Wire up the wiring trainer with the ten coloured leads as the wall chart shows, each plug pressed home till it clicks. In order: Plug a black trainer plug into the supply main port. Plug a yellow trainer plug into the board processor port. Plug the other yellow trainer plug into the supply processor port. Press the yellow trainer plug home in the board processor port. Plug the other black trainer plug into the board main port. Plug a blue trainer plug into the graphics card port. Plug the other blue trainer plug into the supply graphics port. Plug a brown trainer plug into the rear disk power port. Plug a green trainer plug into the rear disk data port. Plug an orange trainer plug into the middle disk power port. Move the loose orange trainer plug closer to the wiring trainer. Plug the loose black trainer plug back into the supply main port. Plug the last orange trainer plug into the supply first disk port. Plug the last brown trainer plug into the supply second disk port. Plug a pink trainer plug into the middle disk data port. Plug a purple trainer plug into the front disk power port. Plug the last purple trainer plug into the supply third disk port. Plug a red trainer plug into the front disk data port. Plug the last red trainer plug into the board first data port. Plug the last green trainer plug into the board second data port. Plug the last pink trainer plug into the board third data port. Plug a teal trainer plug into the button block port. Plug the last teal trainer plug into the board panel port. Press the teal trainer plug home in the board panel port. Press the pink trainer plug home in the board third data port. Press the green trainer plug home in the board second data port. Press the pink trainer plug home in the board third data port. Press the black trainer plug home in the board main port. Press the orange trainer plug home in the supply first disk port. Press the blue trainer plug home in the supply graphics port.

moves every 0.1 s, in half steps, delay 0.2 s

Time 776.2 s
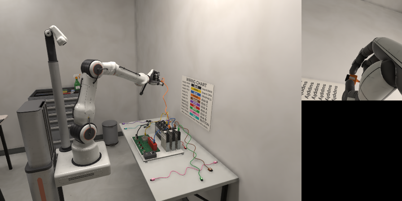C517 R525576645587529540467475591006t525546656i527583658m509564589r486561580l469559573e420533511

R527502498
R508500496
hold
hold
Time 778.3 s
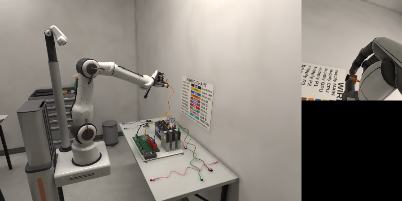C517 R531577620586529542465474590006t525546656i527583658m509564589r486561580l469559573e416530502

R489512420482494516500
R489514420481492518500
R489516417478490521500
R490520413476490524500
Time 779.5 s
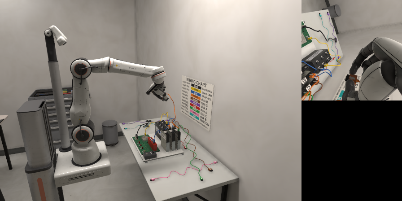C517 R521595565549581532446499584006t525546656i527583658m509564589r486561580l469559573e410529494

R485544419465484531500
R485550422465484531500
R485552422465484531500
R484556424465484531500
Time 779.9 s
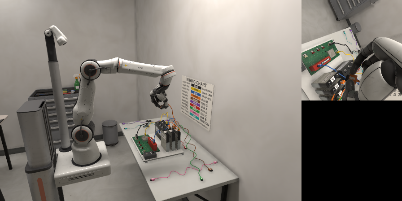C517 R517604547528595516436506576006t525546656i527583658m509564589r486561580l469559573e422531495

R484560426466484529500
R484568431468484528500
R482574432468484528500
R484578439469486526500
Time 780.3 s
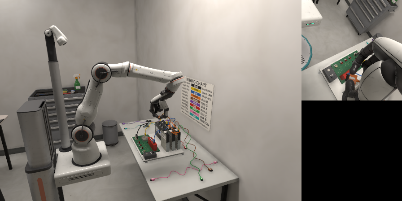C517 R513617530507600495425508566006t525546656i527583658m509564589r486561580l469559573e435535497

R484584446470486525500
R485590455473486522500
R484594462477488520500
R486600473481490518500
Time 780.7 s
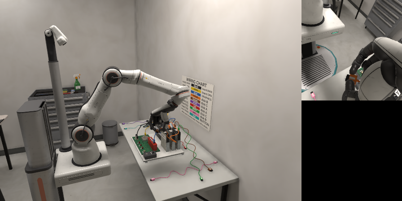C517 R509635516490596473417507556006t525546656i527583658m509564589r486561580l469559573e448541500

R488602483483490515500
R489604491488492508500
R491604495492494504500
R490606500
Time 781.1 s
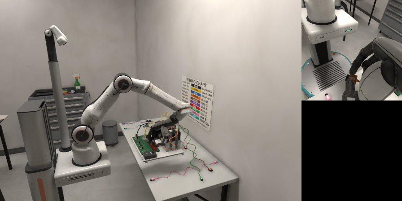C517 R506656510479589459413503549006t525546656i527583658m509564589r486561580l469559573e461551504

R492606504
R495600506
R497596508
R497584508
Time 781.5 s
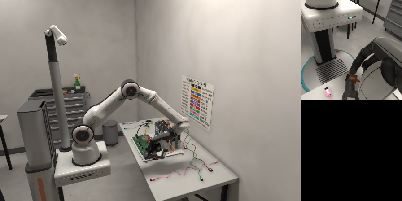C517 R505679510478587456412502548006t525546656i527583658m509564589r486561580l469559573e470561507

R498568503
R499548502
R498532499501500498500
R500520500
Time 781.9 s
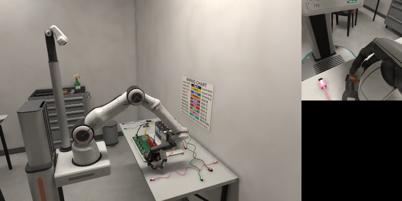C517 R505697511479587456412502548006t525546656i527583658m509564589r486561580l469559573e477571509

R498516499
R498510499
R498506499
hold
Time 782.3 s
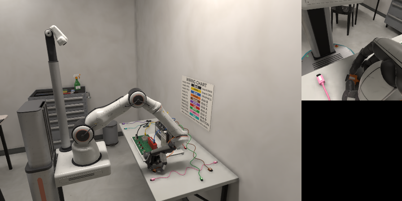C517 R505702511479587456412502548006t525546656i527583658m509564589r486561580l469559573e479574510

hold
Rt501510496i501491495
R500500500t499500500i500499500
Rt500499500i500501500
Rt500498500i500502500
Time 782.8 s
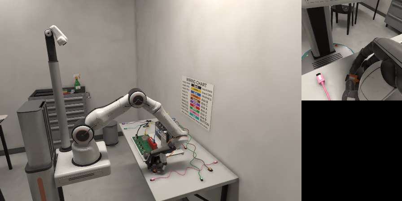C517 R505702511479588457412503548006t525546656i527583658m509564589r486561580l469559573e479574510

R498496499t500497500i500502500
R498492499t500497500i500502500
R498484499t499492500i498509499m500498506r500497504l501498503
R498476499t499492500i498510498m500499508r500498504l501496505
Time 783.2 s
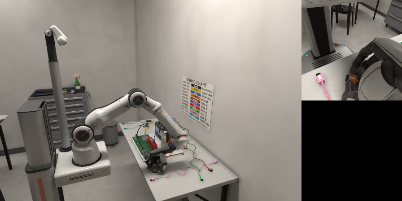C517 R505702511479588457412503548010t525544656i527586658m509564589r486561580l469559573e479574510

R498470499t500496499m500499508r500497509l501498507
R498470499t500500499i499503499m500500509l500499505
R498480499m500499508r500500505
Ri499500500r500500503l500500502
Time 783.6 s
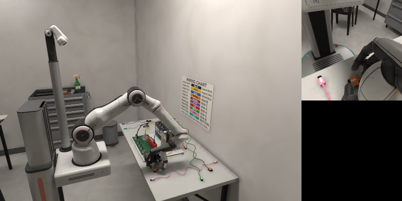C517 R505698511479588457412503548021t524536655i525595657m509563596r486559584l469556576e477571509

Rr500500503l501500502
Rm500500501r500500503l501500502
Rr500500502l501500503
Rr500499502
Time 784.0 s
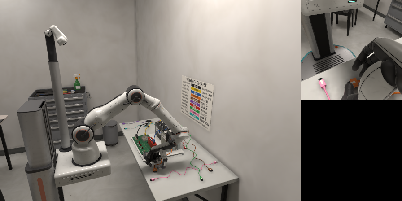C517 R505695511479588457412503548020t524537655i524596656m509562605r486558591l469556582e477570509

R499500502
hold
hold
R498500499
hold
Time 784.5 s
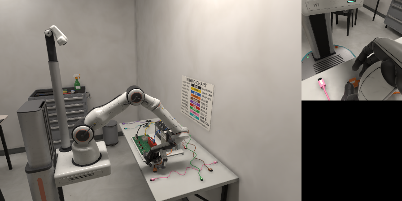C517 R505695512479588457412503548020t524537655i524596656m509562605r486557594l470556584e477570509

hold
R497486500501500498500t499494501i499505501
R495470503501500496500t495490510i498511510
R493450512502498494500t496489515i498511514
R488438521503496492500i499507511
R484426533507496491500t500496506i500503505
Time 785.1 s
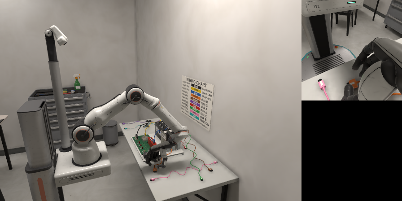C517 R505693512480588457412504548028t523532658i523602660m509562605r486557594l470556585e475568509

R478420544513498490500t500496503i500501502
R476420550519504489500t499500500
R476424553525510491500t501502499
R476428553529516492500t502501500
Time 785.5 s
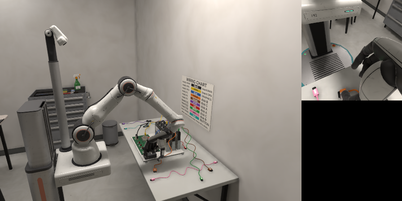C517 R502678519488592462411508545041t520523671i522610671m509562605r486557594l470556585e464555509

R478432554532520495500
R478440554535522495500
R479444555537524496500t500499500
R479446555538526497500
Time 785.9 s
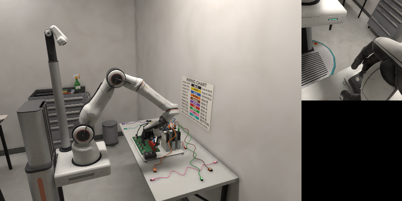C517 R497663532493598482417504555040t522524671i522610672m509562605r486557594l470556585e450543505

R482452555537526499500
R482456552536524500500
R485462547531520499500
R489470540526518500500
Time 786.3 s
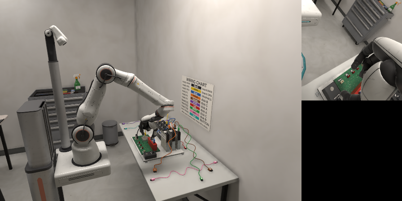C517 R493652546496600509428491568041t522523671i522610672m509562605r486557594l470556585e438536500

R491478531522514502500
R493484522516510502500
R494490513512508502500
R497494508
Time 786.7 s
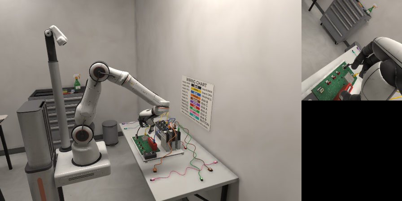C517 R490645556498596528437478574041t522523671i522610672m509562605r486557594l470556585e432534498

hold
hold
hold
B501504500
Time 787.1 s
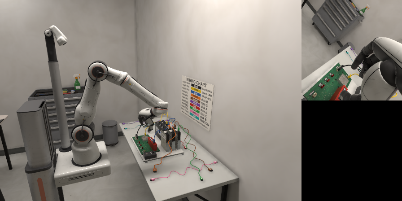C517 R489643558499595532440474575041t522523671i522610672m509562605r486557594l470556585e431533497

B501515500
B502530500
B503544500
B503552500
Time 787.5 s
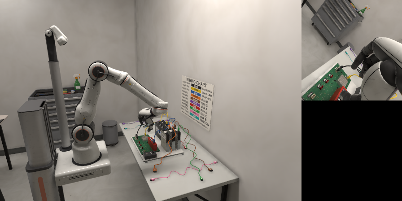C517 R489643561499594533440473575041t522523671i522609672m509562605r486557594l470556585e430533500

B503555499
B504553499
B503546500
B502534500
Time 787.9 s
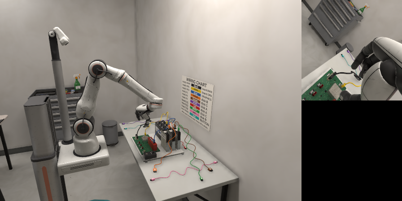C517 R482643584499595532440473575041t522523671i522610672m509562605r486557594l470556585e424533520

B501519500
hold
hold
hold
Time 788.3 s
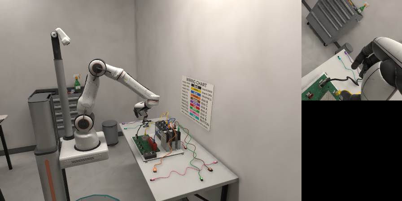C517 R478644596499595532440474575041t522523671i522610672m509562605r486557594l470556585e420533535

hold
hold
hold
hold
